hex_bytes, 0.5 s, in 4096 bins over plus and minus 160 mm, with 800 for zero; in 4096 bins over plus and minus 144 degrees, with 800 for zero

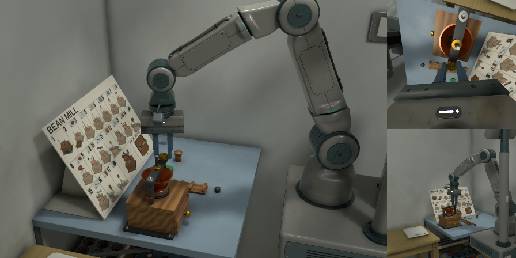R -78 590 1007, 0 100 -1, -100 0 -4, 24. Camera 767, 0 46 89, 100 -1 0

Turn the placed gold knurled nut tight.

7FE803804804804B8DFFF
